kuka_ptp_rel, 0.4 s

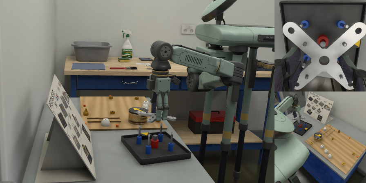R joints -97 108 77 83 -106 -105 -2, 557 432 1008, 0 0 -100, 19 -98 0, 64. Torso joints 617. Base. Camera 874 1636 1415, -18 -95 -25, -98 18 5

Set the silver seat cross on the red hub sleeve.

PTP_REL {A1 -0.81, A2 -2.93, A3 1.23, A4 3.07, A5 2.26, A6 2.09, A7 -1.19}
GRIP(54.0)
